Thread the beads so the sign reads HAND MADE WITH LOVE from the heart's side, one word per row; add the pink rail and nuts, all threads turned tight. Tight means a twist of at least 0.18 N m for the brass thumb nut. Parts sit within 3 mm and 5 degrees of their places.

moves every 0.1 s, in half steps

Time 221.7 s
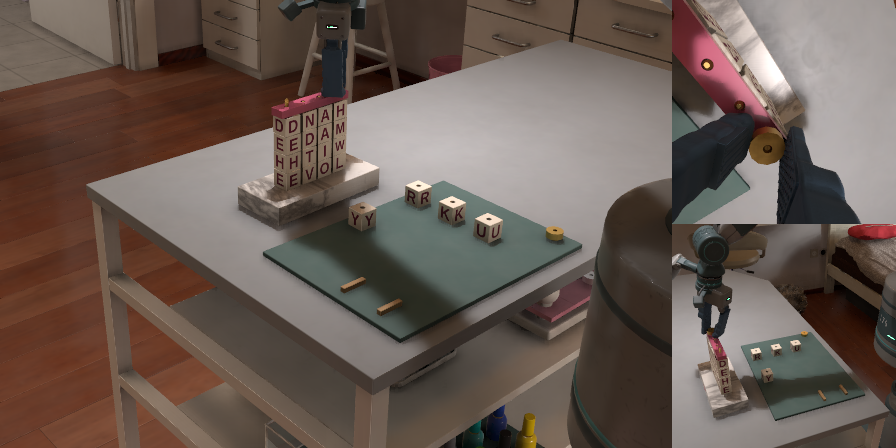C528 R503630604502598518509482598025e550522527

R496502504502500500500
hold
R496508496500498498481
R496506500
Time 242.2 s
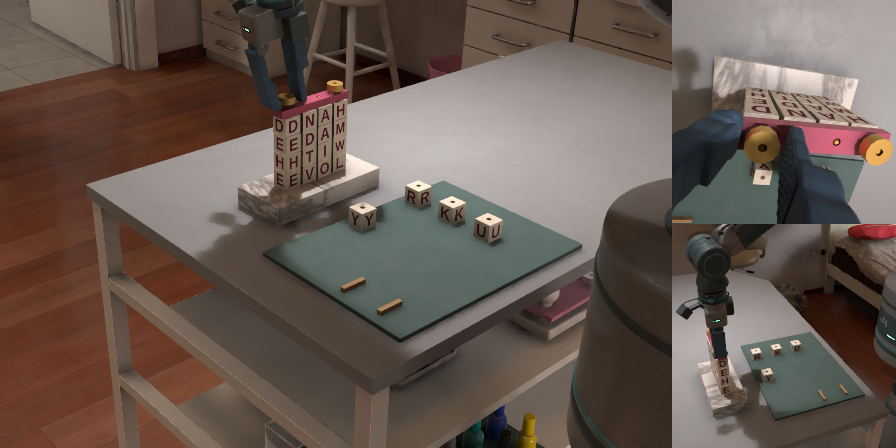C528 R488628585515598512579481559033e538527520

R492502498500496500500
R490500498500490500481
hold
R494502500
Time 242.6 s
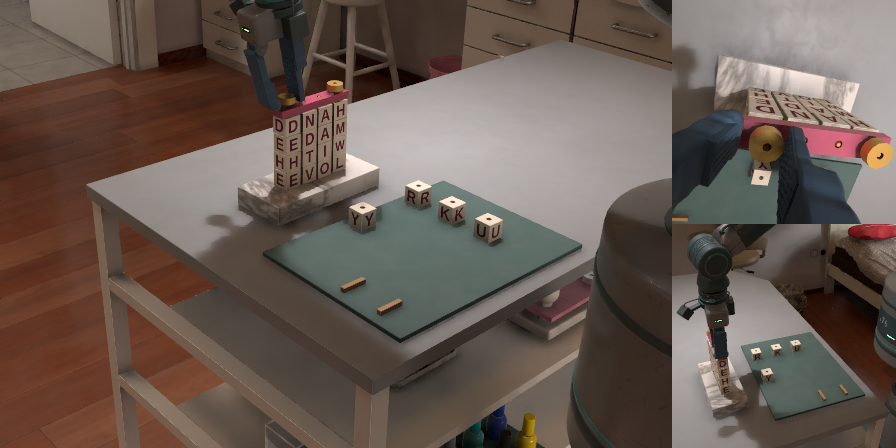C528 R487628585515598512576481562027e538526519

hold
R496504500498504500500
R498504500498524500500
R498504496500550500500
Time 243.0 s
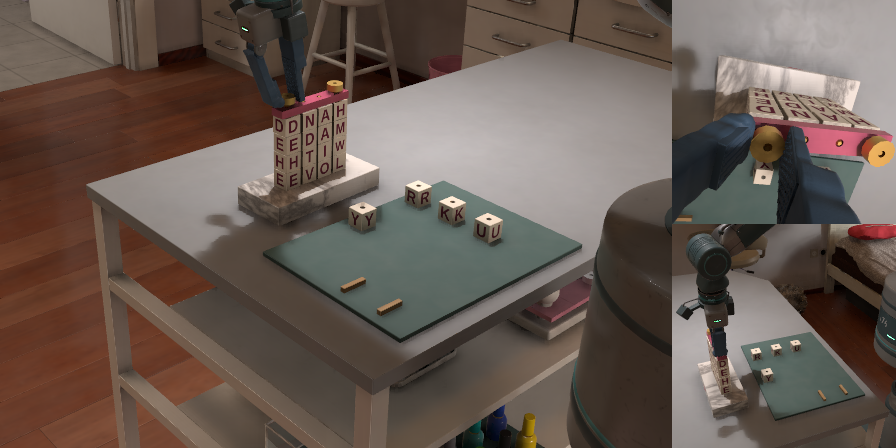C528 R487628585516598511580481557024e537527520

R500504492500582500500
R498504488500606500500
R496504486498620500500
R494504486500622502500
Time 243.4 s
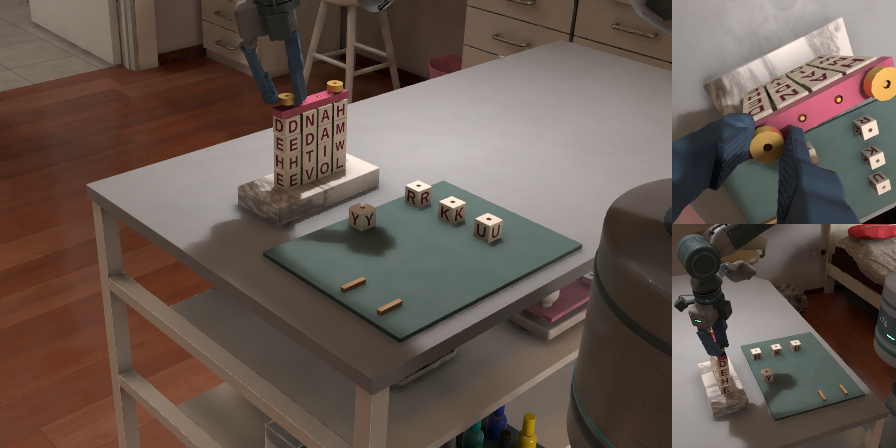C528 R488628582519598499598481493024e537533522

R490504488500622502500
R486504488498622502500
R484504490498622502500
R482504494498620502500
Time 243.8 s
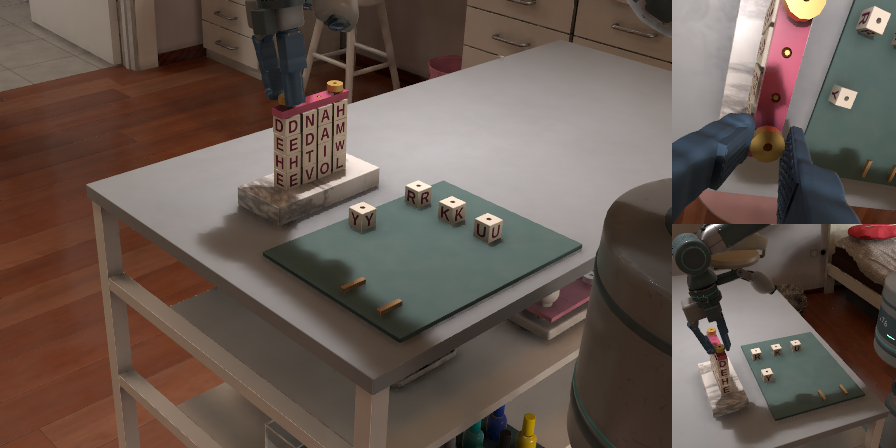C528 R487628580511598485557481420024e539536526

R480504496500620500500
R478504500500620500500
R478504504500622502500
R478504508500622502500
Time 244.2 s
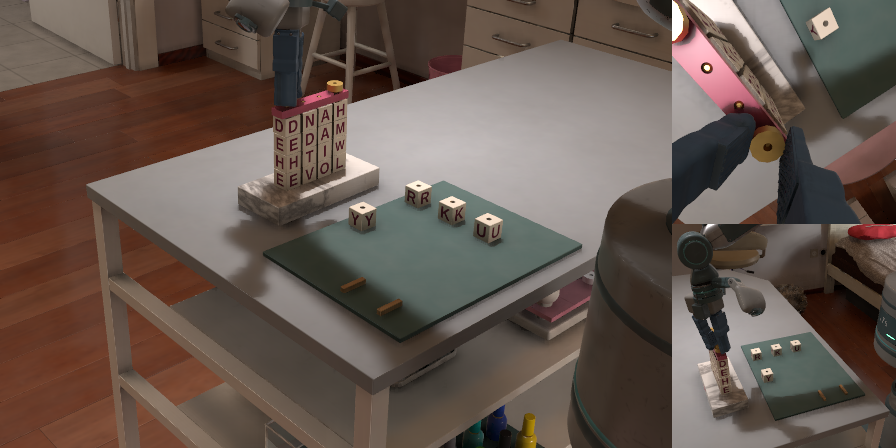C528 R484628579496598482476481405024e542531526

R480504510500620502500
R482504514502620502500
R484504516502620502500
R488504518502620502500
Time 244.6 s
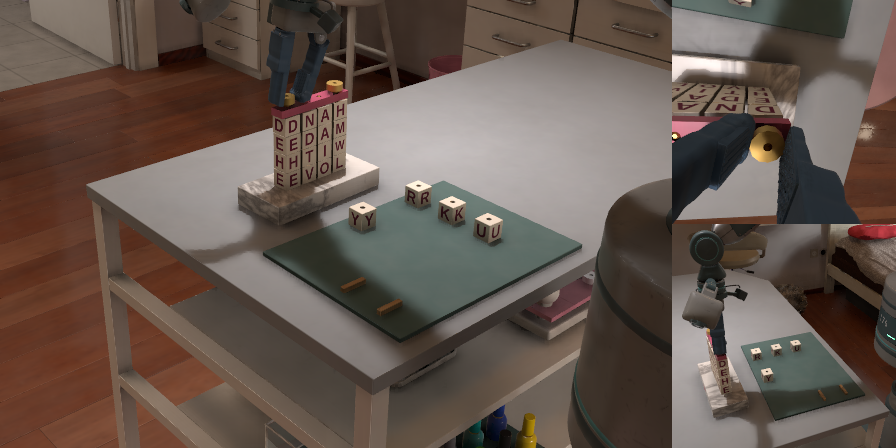C528 R482628581484598491412482456024e545524524

R492504518502620502500
R496504518502620502500
R498504518502618502500
R500504518502616500500
